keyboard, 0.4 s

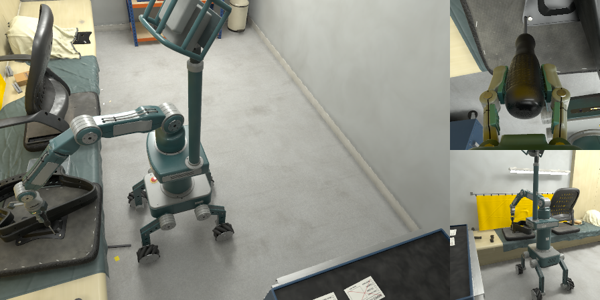R -721 1277 646, -3 100 -2, -15 2 99, 31. Base. Camera 1569, 7 75 65, 100 -9 0

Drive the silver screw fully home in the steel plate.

> d3 f12 w3 i1 l1 x31
